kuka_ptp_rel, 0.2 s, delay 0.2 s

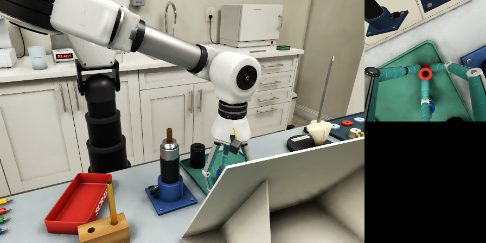R joints 87 -8 -113 84 88 -68 -120, 492 209 18, 0 0 -100, -84 -54 0, 19, tips 0 -16 198, 14 8 199, -13 8 198. Torso joints 378. Base. Camera 927 -98 432, -84 37 -40, 40 91 0

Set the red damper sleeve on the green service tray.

PTP_REL {A1 0.09, A2 0.04, A3 0.08, A4 0.12, A5 0.04, A6 -0.08, A7 0.05}
GRIP(19.9)
SET_thumb({thumb_x 0.0, thumb_y -8.7, thumb_z 2.1})
SET_index({index_x 11.7, index_y 6.7, index_z 4.1})
SET_middle({middle_x -12.3, middle_y 6.5, middle_z 4.1})
